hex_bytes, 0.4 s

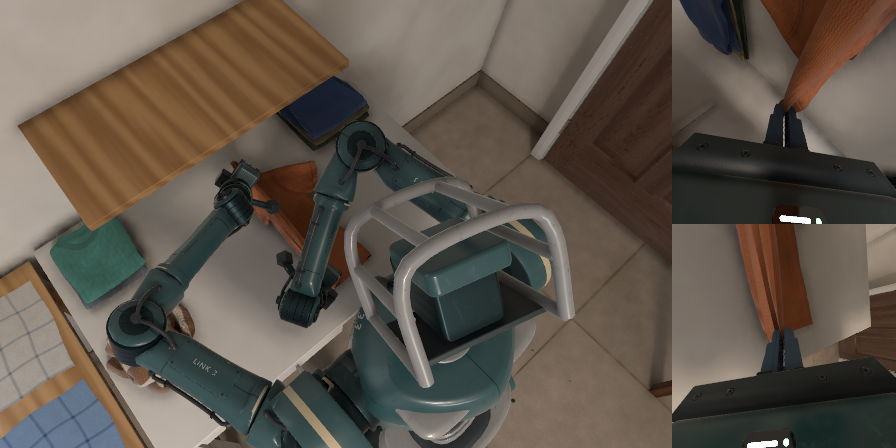R -16 1013 365, 21 78 58, 62 -57 55, 4. L -223 986 606, -14 62 77, -60 56 -56, 5. Base. Camera 1891, 1 90 43, 100 -1 0

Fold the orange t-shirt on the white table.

7F06DD8307BA80A7F6F0782F96F82F86182479EF02800800800
